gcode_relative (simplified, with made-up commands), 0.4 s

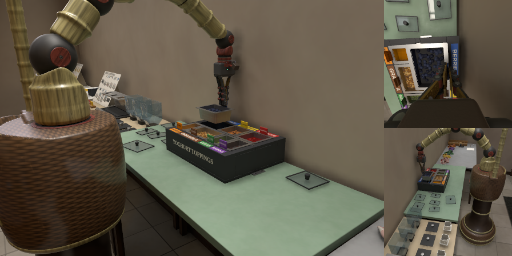R 755 89 206, -1 0 -100, 100 -2 -1, 3. Base. Camera -120 -944 491, 53 80 -29, 83 -56 -3

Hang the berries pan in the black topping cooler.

G91 G1 X2.8 Y1.9 Z-10.3 A0.0 B0.0 C0.0 S0.0
